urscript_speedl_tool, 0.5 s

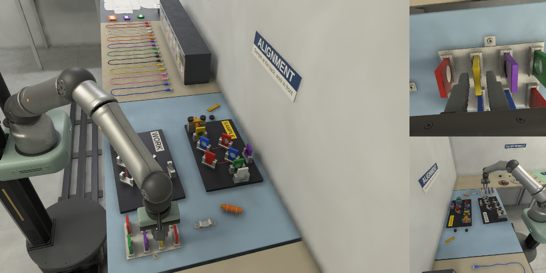R -81 806 445, 0 100 0, -96 0 -26, 22. Base. Camera 869, 4 67 74, 100 -7 0

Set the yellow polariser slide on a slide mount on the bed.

speedl(in_tool([0.000, 0.000, 0.011, 0.00, 0.00, 0.00]), a=5)
rq_move(255)
set_base([0.000, 0.000, 0.000])
